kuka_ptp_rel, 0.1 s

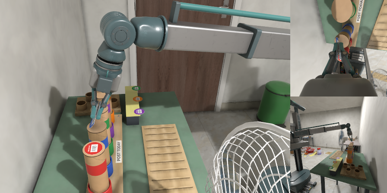R joints -13 99 230 230 -4 -82 103, 1004 200 242, 30 0 -95, -95 0 -30, 0. Torso joints 579. Base. Camera 923 723 599, -8 -85 -51, -100 9 0

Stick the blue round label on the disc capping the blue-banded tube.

PTP_REL {A1 0.23, A2 -0.20, A3 7.0, A4 7.0, A5 0.97, A6 -3.41, A7 -0.12}
GRIP(0.0)
